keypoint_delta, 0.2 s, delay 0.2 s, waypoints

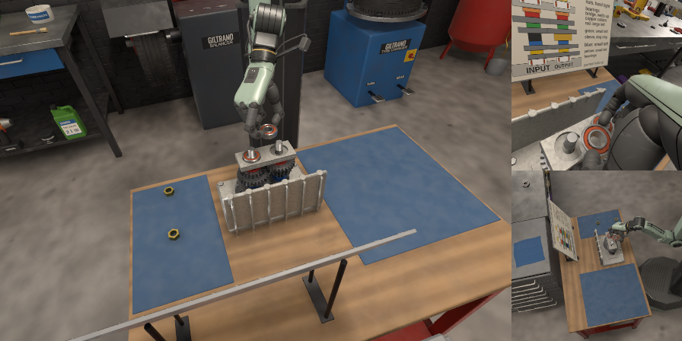R 6 453 595, 22 96 -17, -62 0 -79, 24, tips 22 26 129, 23 85 131, 8 54 76, -14 51 68. Base. Camera 666, -4 70 71, 100 6 0

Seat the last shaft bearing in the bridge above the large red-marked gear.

R506500496490500488510500512t501515495i502486494m500500500r500500500 B500500500
